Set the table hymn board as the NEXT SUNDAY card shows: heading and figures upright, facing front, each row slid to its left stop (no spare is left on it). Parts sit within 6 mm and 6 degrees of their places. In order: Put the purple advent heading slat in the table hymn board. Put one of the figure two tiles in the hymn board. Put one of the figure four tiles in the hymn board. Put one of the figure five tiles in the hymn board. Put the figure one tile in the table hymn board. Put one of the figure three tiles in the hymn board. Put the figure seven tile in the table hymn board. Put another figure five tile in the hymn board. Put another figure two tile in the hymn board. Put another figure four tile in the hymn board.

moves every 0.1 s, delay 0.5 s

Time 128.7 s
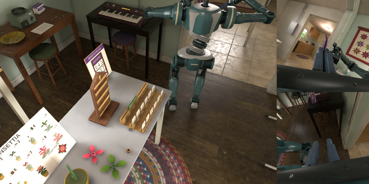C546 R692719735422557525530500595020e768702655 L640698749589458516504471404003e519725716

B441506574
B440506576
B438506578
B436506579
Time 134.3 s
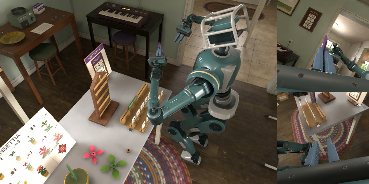C546 R571719584447557438424500565020e674702624 L538698541519458589590471467003e522725417

B500510504
B500509503
B500508503
B500508503
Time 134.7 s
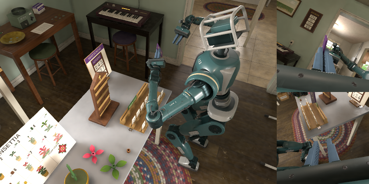C546 R567719579448557437423500564020e670702621 L534698536518458589590471468003e520725412

B501508503
B501507502
B500506502
B500506502
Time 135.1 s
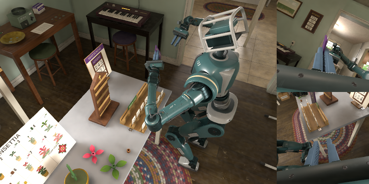C546 R564719575448557436422500563020e666702618 L532698532517458589591471469003e519725408

B500505502
B500504501
B500503501
hold
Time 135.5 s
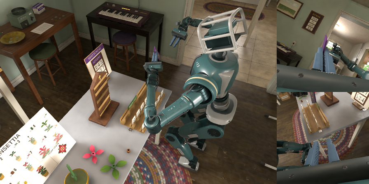C546 R562719572449557436422500562020e664702615 L530698528517458589591471470003e518725404

hold
hold
hold
hold
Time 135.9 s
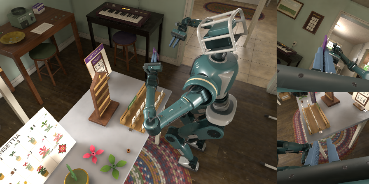C546 R561719570449557436421500562020e662702614 L529698526516458589591471470003e518725402

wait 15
B500501501
B498505502
B496510505
B494516508
B491521511
B489525513
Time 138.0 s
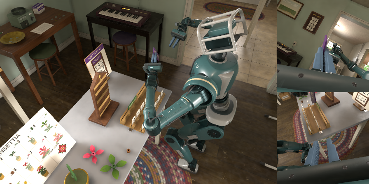C546 R560719570449557436421500562020e662702614 L529698526516458589591471470003e518725402

B488528515
B487531517
B487533518
B486534518
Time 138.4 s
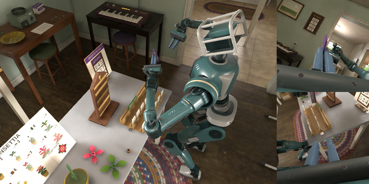C546 R558719563450557435420500560020e658702608 L527698519514458590591471472003e519725392

B486535518
B486535519
B486533518
B487529516
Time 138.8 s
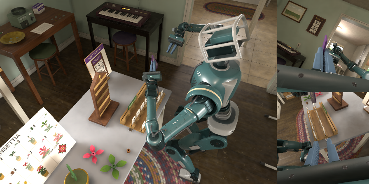C546 R553719546454557432417500556020e650702595 L524698500510458590593471476003e522725373

B489526514
B491523512
B493518510
B495513507
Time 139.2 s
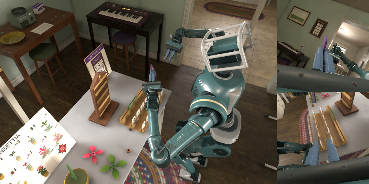C546 R548719525458557430414500551020e642702580 L522698478505458591594471482003e527725351

B497508504
B499504501
B503505502
B507512504
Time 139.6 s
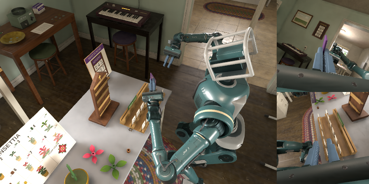C546 R545719510461558428412500548020e637702569 L521698461501458591595471486003e531725336

B511520507
B514527509
B517531510
B517531510
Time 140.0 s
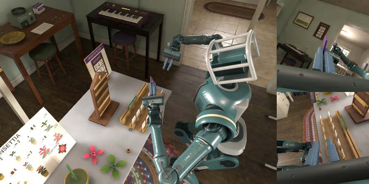C546 R544719506461557428412500547020e637702567 L521698457500458591595471487003e532725333

B516529509
B514526508
B511521507
B507513505
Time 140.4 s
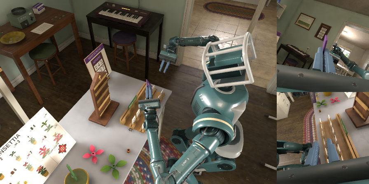C546 R535719497463557427411500545020e623702559 L512698448498458591595471489003e525725322

B503505502
hold
hold
hold
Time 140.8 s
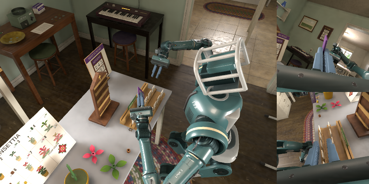C546 R522719484465557426409500542020e610702550 L501698435495458591595471491003e518725310

hold
R494494499497500501500 L497500503503502501500
R487486497494500502500 L493501508505504502500
R478477497490500503500 L489502512507506503500
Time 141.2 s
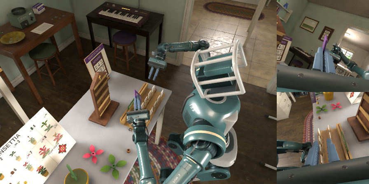C546 R520719482466557426409500542020e609702549 L499698432495458591595471492003e517725309

R472469498487500504500 L488502514510507504500
R470465499486500504500 L487502516511508504500
R469465497485500504500 L486502517511508504500
R471472492485500504500 L486502516511508505500
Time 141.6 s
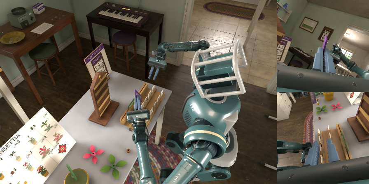C546 R518717482465555424409500542020e606703549 L499698434497455589595472489003e515726312

R475480487486501504500 L486503516511508505500
R481493481488501504500 L489502513509507504500
R488504477491500503500 L493502509507505502500
R492511475495500502500 L496501505504503501500
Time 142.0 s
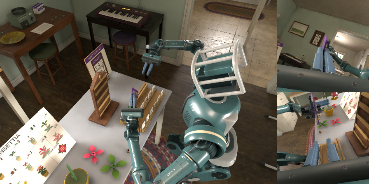C546 R506703481463537415409503541020e595703549 L493699440510443581595481474003e507728325

R494513477
R496512479e491500498
R496509483
R498505490
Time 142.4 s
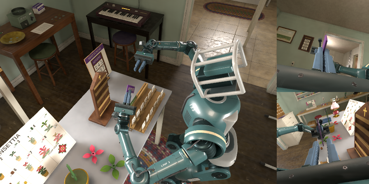C546 R497696475461520410409506541020e588705548 L488701446523433571592491462003e502730336

R499503498
hold
hold
R496502493
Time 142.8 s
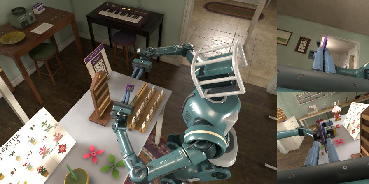C546 R494701465461515409409507540020e583708547 L487701447525431568591493459003e501730340

R493504486500499501500
R493507484501498501500
R494509486501499501500
R495509488
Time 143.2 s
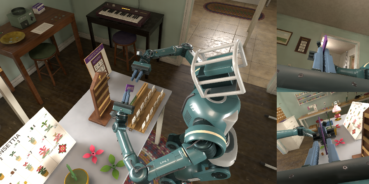C546 R493703463461515409409507541020e581708546 L487701447525431568591493459003e501730340

R497509490
R498506495
hold
hold
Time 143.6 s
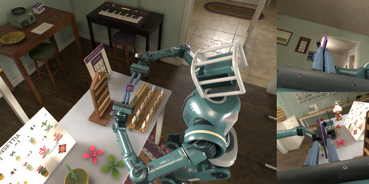C546 R491705457462515409408505539020e576709545 L487701447525431568591493459003e501730340

R500500500500500500496
hold
R500500500500500500496
hold
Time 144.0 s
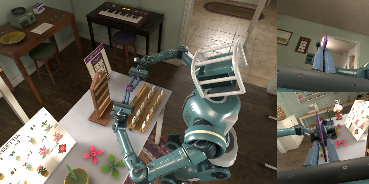C546 R489708454462515409408505539020e574710544 L487701447525431568591493459003e501730340

R500500500500500500497
hold
R500500500500500500497
hold
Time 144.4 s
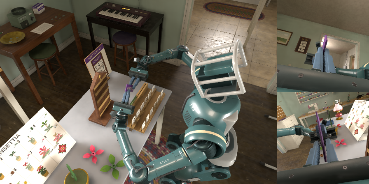C546 R489708454462515409408505539012e574710544 L487701447525431568591493459003e501730340

hold
R500500500500500500497
hold
R499500500500501500500
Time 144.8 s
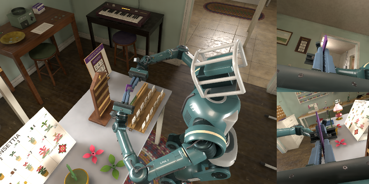C546 R489708454462515409408505539005e574710544 L487701447525431568591493459003e501730340

R499500500500501500505
hold
hold
hold
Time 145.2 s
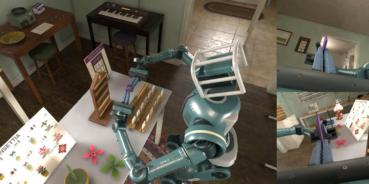C546 R490708453463515408408505538003e574710544 L487701447526431568591493459003e501730340

hold
L500500500500500500527
hold
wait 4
L499504497
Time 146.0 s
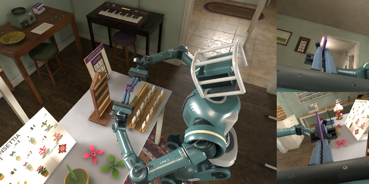C546 R489708454462515409408505539003e574710544 L487701447526431568591493459015e501730340

R500501500 L497511490
R498501505501500500500 L494516484500500498500
R494501513504500499500 L493516482500501496500
R489501525507500498500 L494512479501502494500
R484501537509499497500 L496505476502502491500
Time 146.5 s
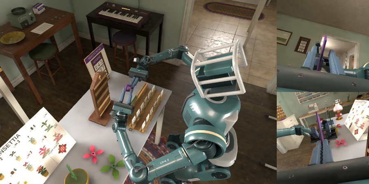C546 R489708453462515409408505539003e574710544 L487701447526431568591493459030e501730340

R482501543510499496500 L497500472502503489500
R482501545511500496500 L497496467502503489500
R482502545511500496500e490486497 L498493462502503489500
R482502545511499497500e486485494 L498489458502503489500e508495483
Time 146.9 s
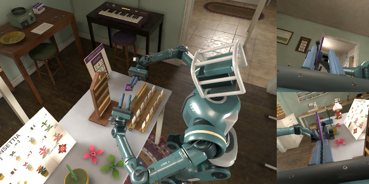C546 R488709458462519409408505539003e574709544 L485707440523430568590489458030e504732335

R481502544511499497500 L498488455502503489500e520489464
R481502541512500496500 L499487453501502488500
R481501535512500496500 L499487453502502488500
R480502529512500496500 L499487454503503489500
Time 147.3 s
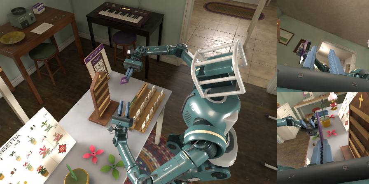C546 R479709477465535413408504539003e570704543 L483707426514425565586476454030e509731323

R481503521511500496500 L498490459502503490500
R484501511508500498500 L498493469502502492500
R490500504505500499500 L499495481502501495500
hold
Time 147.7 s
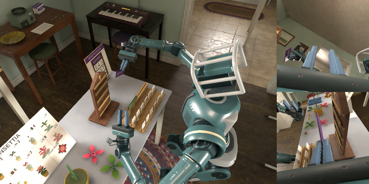C546 R471710496468551420408502538003e561698538 L482701406503423563578462451030e519725307

R499500501 L500500499
hold
hold
hold
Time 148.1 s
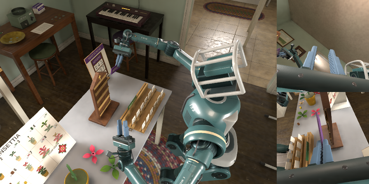C546 R464711504471563428407501538003e551693530 L481698390494421561570453447030e528719298

hold
R499500499
hold
R500500499
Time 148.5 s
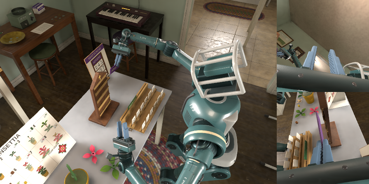C546 R463711504471564429408501538003e551693530 L481697389493421561570453446030e528719298

hold
hold
R498502501507500497500
R496503501513500495500
R495501499514500494500
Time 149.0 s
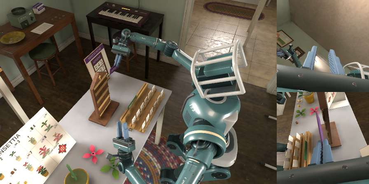C546 R463711504471564429408501538003e551693530 L481697389493421561570453446030e528719298

R496500499513500494500
R496500497510500496500
R495500496506500498500
R494500496
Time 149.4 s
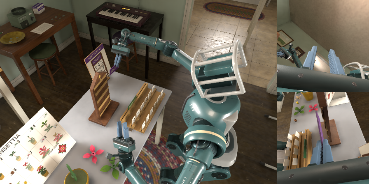C546 R462711504473570433407501538003e550692529 L481697390493421561570453446030e528719298

R494501496
R495501495
R496500493
R496500492
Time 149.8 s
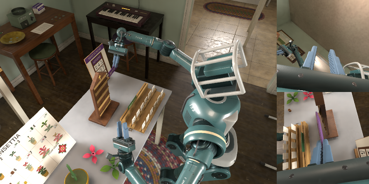C546 R460711503479582447408501538003e544686521 L481697389493421561570453446030e528719298

R495500491
R495500490
R495501489
R495500488
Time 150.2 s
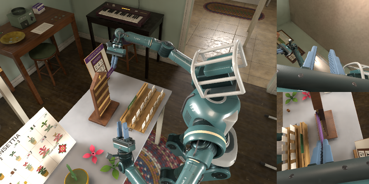C546 R458711501479582447408501538003e542686518 L481697389493421561570453446030e528719298

R495500486
R495500486
R496500486
R496500487
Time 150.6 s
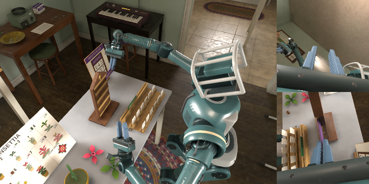C546 R456712497478582448408500539003e540686516 L481697390493421561570453446030e528719298

R496500488
R498500491
R499500493
hold
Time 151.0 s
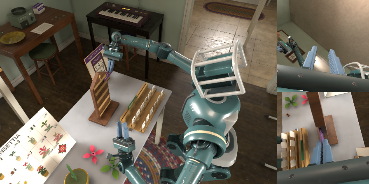C546 R453712491478582448408500539003e538685513 L481697390493421561570453446030e528719298

hold
hold
R501499499500499500517
hold
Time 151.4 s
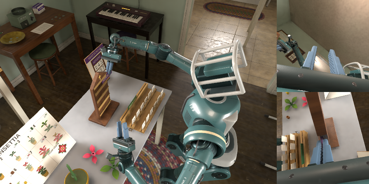C546 R452712487478582448408500539003e537685511 L481697390493421561570453446030e528719298

hold
hold
R502501505
R506502514
R509502523
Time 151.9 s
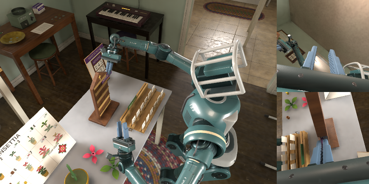C546 R452712487478582448408500538011e536685511 L481697389493421561570453446030e528719298

R509501526
R508500524
R506500520
R502500515
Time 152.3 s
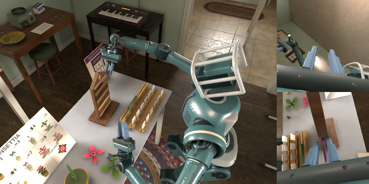C546 R452712487478582447408500538020e537685511 L481697389493421561570453446030e528719298

R499501509
R497501503499500500500
R497500499498500500500
R497500494496500501500
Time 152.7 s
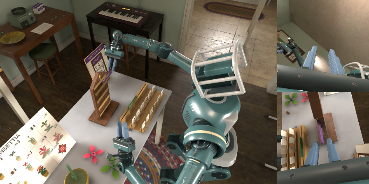C546 R456712499478582447408500538020e540686516 L481697389493421561570453446030e528719298

R495500489493500503500
R493501485491501504500
R491502480489501505500
R490501478487500506500
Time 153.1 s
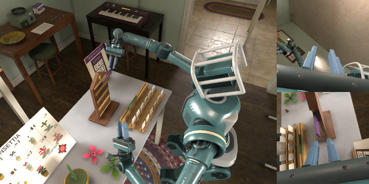C546 R456712502478582447408500538020e538686514 L481697389493421561570453446030e528719298

R491501479485500506500
R492501481485500506500e505514508
R493501482485500507500
R492500483485500507500
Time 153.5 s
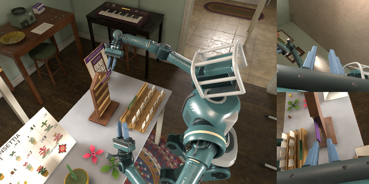C546 R453713496474574438408501539020e539690516 L481697389493421561570453446030e528719298

R492501484485500506500
R493501485488500505500
R495500489493500503500
R497500493496500501500
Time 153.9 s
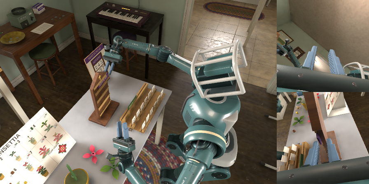C546 R449713487469556423408501538020e540697520 L481697389493421561570453446030e528719298

hold
hold
hold
hold
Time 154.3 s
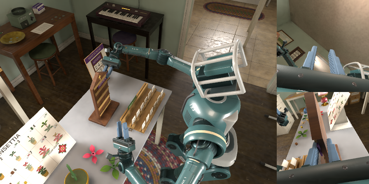C546 R446713480465537414407501538020e540703519 L481697389493421561570453446030e528719298

hold
hold
R500500501
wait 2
R501500500
R503500502
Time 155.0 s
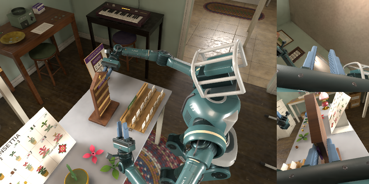C546 R446713479465534413407501538020e540704519 L481697389493421561570453446030e528719298

R505501508
R507500515
R509500520500500501500
R509500522
R506500516
R501499509
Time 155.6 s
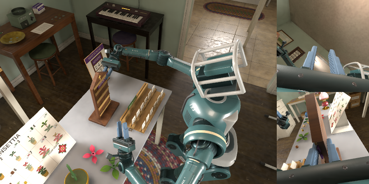C546 R447713480465535413408501538020e541704521 L481697389493421561570453446030e528719298

R499499504
R500500501
hold
hold
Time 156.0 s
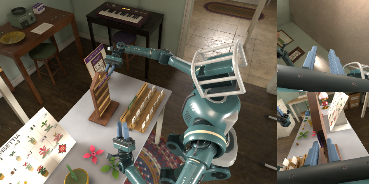C546 R450714489464534413408500538020e544705524 L481697390493421561570453446030e528719298

R497500495
R495500490
R494500486
R494500484
